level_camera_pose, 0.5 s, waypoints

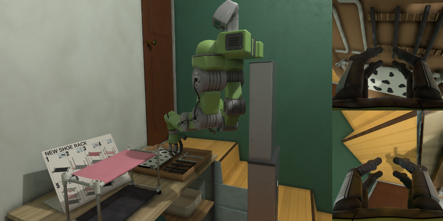R 366 427 1870, 1 86 50, -70 36 -61, 24, tips 18 -20 146, 18 20 146, -18 20 146, -18 -21 147. L 54 504 1554, 11 98 18, -48 21 -85, 20, tips 19 18 146, 18 -18 146, -18 -18 146, -18 18 146. Base. Camera 1373, 0 14 99, 100 3 0
R591607718501586550430536439024t500500500i500500500m500500500r500500500 L513626639511598518452521415020t500500500i500500500m500500500r500500500 B500500500

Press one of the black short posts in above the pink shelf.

R594607718500586550430536439024 L516625639510598518451521415021t500500501r500499500 B454447505
